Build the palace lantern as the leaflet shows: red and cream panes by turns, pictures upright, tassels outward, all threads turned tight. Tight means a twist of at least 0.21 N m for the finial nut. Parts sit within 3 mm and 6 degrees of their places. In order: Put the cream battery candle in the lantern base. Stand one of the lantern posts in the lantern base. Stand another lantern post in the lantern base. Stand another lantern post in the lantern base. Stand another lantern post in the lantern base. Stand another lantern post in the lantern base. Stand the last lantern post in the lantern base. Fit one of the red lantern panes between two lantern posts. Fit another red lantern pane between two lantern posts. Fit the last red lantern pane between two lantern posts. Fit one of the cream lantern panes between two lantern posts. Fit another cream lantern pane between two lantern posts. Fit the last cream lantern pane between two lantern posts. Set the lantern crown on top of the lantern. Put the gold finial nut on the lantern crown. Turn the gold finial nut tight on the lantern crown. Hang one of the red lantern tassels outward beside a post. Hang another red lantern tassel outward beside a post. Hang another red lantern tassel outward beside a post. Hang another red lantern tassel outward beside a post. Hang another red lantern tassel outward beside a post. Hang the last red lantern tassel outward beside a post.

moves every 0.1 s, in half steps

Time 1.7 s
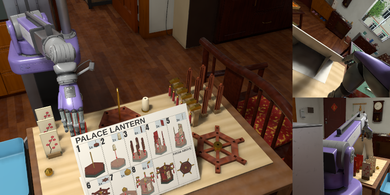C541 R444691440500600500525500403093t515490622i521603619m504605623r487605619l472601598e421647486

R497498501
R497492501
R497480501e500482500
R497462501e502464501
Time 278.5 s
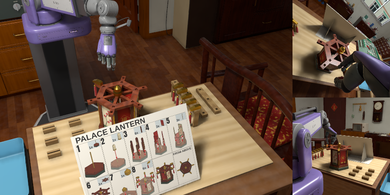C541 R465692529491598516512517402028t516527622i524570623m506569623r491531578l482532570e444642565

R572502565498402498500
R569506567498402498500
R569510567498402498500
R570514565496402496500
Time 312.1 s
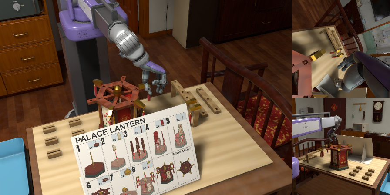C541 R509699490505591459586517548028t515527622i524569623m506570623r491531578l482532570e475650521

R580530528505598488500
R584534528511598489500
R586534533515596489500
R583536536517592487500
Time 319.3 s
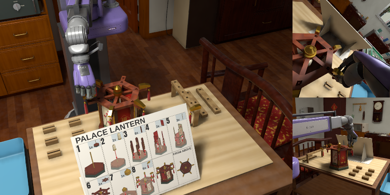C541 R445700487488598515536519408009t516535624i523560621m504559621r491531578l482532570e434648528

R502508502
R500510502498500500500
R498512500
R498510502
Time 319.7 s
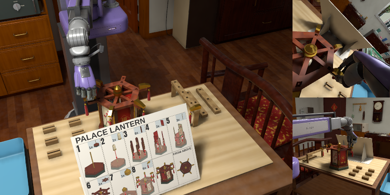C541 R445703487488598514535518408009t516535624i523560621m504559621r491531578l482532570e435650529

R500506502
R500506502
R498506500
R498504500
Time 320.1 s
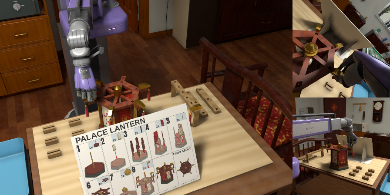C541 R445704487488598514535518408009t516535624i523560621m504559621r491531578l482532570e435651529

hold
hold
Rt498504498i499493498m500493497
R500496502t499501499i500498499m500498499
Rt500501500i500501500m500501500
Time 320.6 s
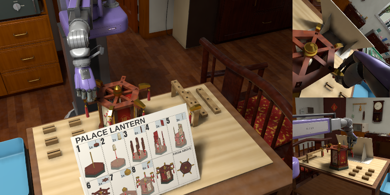C541 R445704487488598514535518408010t515533624i522558621m504558620r491531578l482532570e435651529

Rt500501500
Ri500502500m500502500
R498496502t500500499i500502500m500501500
R498482502t500498499i500504500m500503500
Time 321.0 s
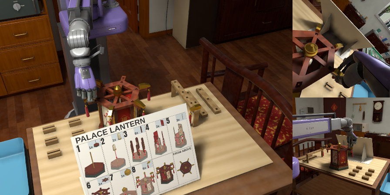C541 R445704487488598514535518408013t515533624i523561621m504561621r491531578l482532570e435651529

R500466500t500493499i500508501m500508501
R506460500t500492499i501509502m501508502
R518466499t500495499i501507501m502506502
R546472498500500498500
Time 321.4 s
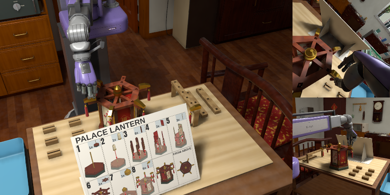C541 R447697487488598514535517408028t515526623i523570623m505569622r491531578l482532570e436646529

R577474496
R607480496498500498500t500501500i500499500m501499500
R623484497496500498500m500498500
R628490500496500496500i500498500
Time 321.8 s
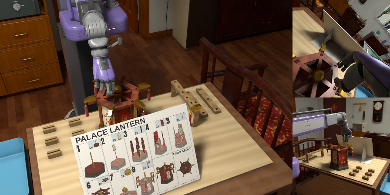C541 R464693486489598513535517408029t515527622i523571623m506569623r491531578l482532570e453642528

R628496504i500497500m500499500
R632504506498500496500
R630508508496500496500
R629514512496498494500
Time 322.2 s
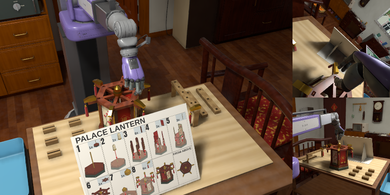C541 R494694487491599512535514407026t515527622i523568623m506568623r491531578l482532570e475643528

R627520516496498494500
R627528520496500494500
R623532521496500496500
R618540525496500496500
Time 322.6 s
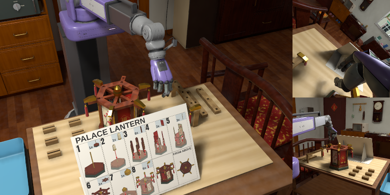C541 R521699490493599509536511407026t515527622i523568623m506568623r491531578l482532570e496648531

R616548529496498494500
R610558532496498494500
R602564536496500494500
R584566534
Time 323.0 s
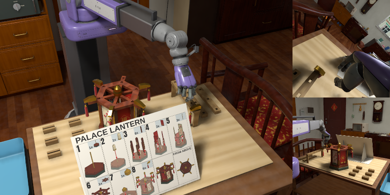C541 R542709495496600507536508407026t515527622i523568623m506568623r491531578l482532570e516659536

R562564531498500496500
R535556521
R513548511
R500538504
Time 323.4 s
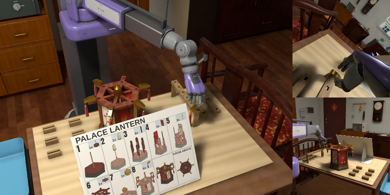C541 R554723501497600506536507407026t515527622i523568623m506568623r491531578l482532570e523669540

R498532502
R496518502
hold
hold
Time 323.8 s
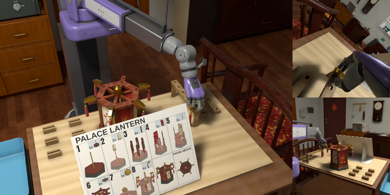C541 R554728501498600506536507407026t515527622i523568623m506568623r491531578l482532570e523673540

hold
hold
hold
R498496500
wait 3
Rt501512500i498496500m498496501
Ri498490498m498490497
Rt501511500
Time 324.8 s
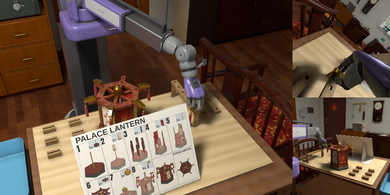C541 R554728501498600506536507407015t516535623i522564623m505564623r491531578l482532570e523673540

Ri499490497m500490496
Rt501508498i500490497m500491496
Rt501512496i500490497m500491496
Rt500514496i500490497m500491496
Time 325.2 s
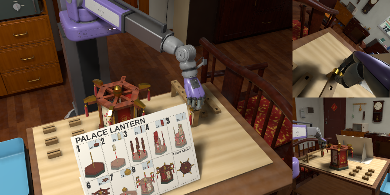C541 R554728501498600506536507407009t516534624i522559621m504559621r491531578l482532570e523673540

Rt500516495
Rt500518494
Rt500520494
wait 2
R498478500
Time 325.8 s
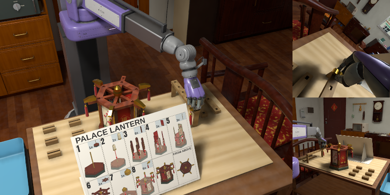C541 R554728501498600506536507407009t515535625i523559621m504559621r491531578l482532570e523673540

R498458502
R491448507498510500500
R485448515500522500500
R466448529504548500500
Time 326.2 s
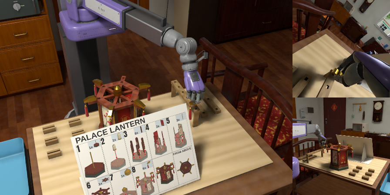C541 R553719502498600506530506405009t515535625i523559621m504559621r491531578l482532570e523666542

R443448542506572500500
R420450548506586498500
R408452547506590498500
R398456544506590498500
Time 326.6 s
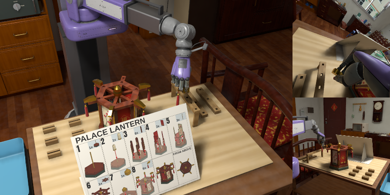C541 R539709511505599510475511404009t515535625i523559621m504559621r491531578l482532570e521657551

R393458542506588498500
R385462539506586498500
R381466535506584498500
R377468533506580498500
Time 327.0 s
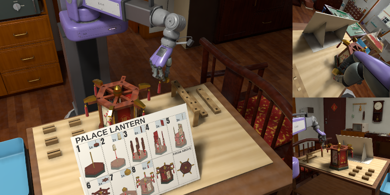C541 R517702519513599508425515435009t515535625i523559621m504559621r491531578l482532570e510649553

R373470530504578496500
R374474526502574496500
R378478525502570496500
R390484520504558498500
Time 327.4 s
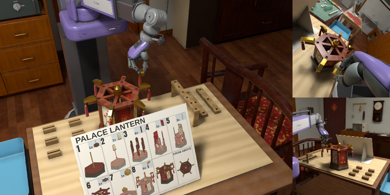C541 R492696524519598501404519482009t515535625i523559621m504559621r491531578l482532570e492645552

R405490515502548498500
R427500508502534500500
R447506506502524500500
R470516504502514500500
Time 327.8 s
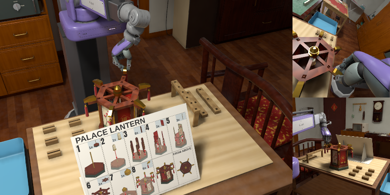C541 R477696526520598496402521508009t515535625i523559621m504559621r491531578l482532570e480644550

R488522501500506500500
R496516500
R498506500
hold
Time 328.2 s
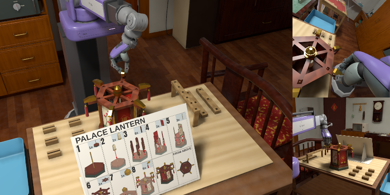C541 R475699526520598496403521511009t515535625i523559621m504559621r491531578l482532570e479647550

hold
hold
R498502500500504502500
R498506500498508502500
R498510500498508502500
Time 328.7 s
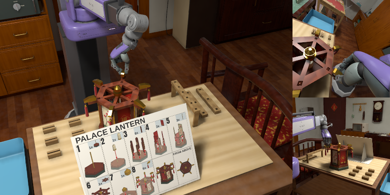C541 R475700526519598494403520514009t515535625i523559621m504559621r491531578l482532570e479648550

R496512500
R496512500
R498510500
R498508500
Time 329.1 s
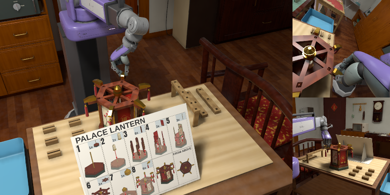C541 R475703526519598494403519515009t515535625i523558621m504559621r491531578l482532570e480650550

R498506500
R498506502
R498504502
hold
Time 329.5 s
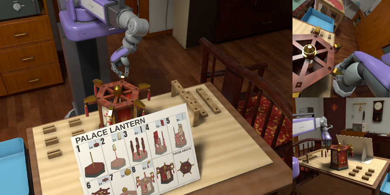C541 R475704526519598494403519515009t515535625i523558621m504559621r491531578l482532570e480651550

R498500500
hold
hold
Rt499503498i499495498m500496498
R498498500t499500500i499500500m500500501
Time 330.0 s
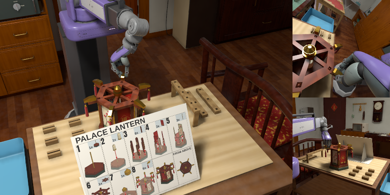C541 R475704526519598494403519515009t515535625i523558621m504559621r491531578l482532570e480651550

Rt500499500i500501500m500501500
hold
Ri501502500m500501499
R498496502t500500499m500502500
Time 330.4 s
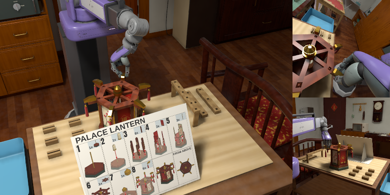C541 R475704526519598494403519515013t515532625i523560621m504560621r491531578l482532570e480651550

R498480502t500496499i500506500m500506500
R498460500500498500500t500492498i500512501m501511501
R495446492502488504500t500489498i500516502m502514502
R487438481503476508500t500489498i501517501m502514501
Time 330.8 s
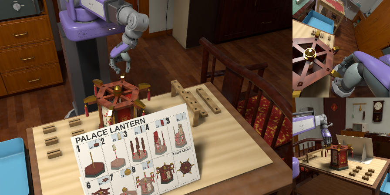C541 R475697526518598495402518512029t515526623i523571622m504570622r491531578l482532570e480646549

R479422462503458516500t500489499i501515501m502514501
R468408445500446522500t500489500i500513500m501513501
R463404435500450522500t500490500i500511499m501511500
R463406435499458518500i500506499m500506500
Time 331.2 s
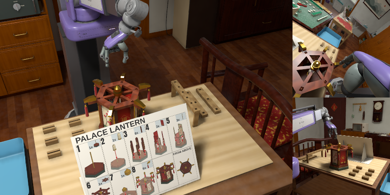C541 R469680516506600501402506480059t515513622i524589623m506586623r491531578l482532570e479633545

R470426450497472512500i500502500m500502500
R477448466497482508500i500499500m500499500
R487472483i500498500m500498500
Ri500497500m500497500
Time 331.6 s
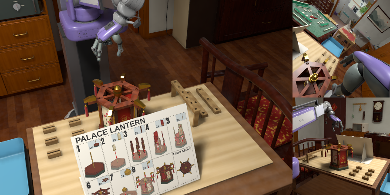C541 R465668508500600501406500466064t515510622i524590623m506588623r491531578l482532570e477625541

Rm500497500
Ri500497500
hold
Ri500498500
R496500500
hold
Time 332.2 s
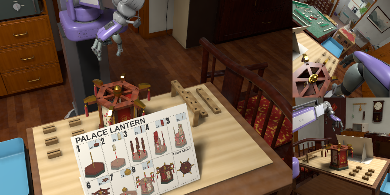C541 R465668508500600500406500466061t515510622i524586623m506585623r491531578l482532570e477625542

R498500500
hold
hold
hold
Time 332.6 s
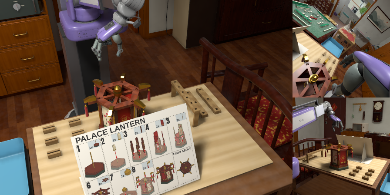C541 R465668508500600500406500466061t515510622i524586623m506585623r491531578l482532570e477625541

hold
hold
hold
hold
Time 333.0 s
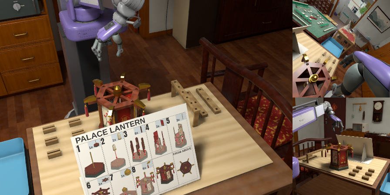C541 R465668508500600500406500466061t515510622i524586623m506585623r491531578l482532570e477625541

done
